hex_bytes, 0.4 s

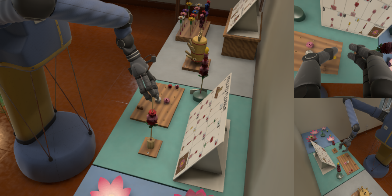R 39 819 1071, 48 82 -31, -22 -23 -95, 30, tips 0 -27 177, 15 26 178, -15 26 178. Camera 981, 0 62 79, 100 -1 0

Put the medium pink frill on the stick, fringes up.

8983A69518508187B4C9E800800800800800800800800800
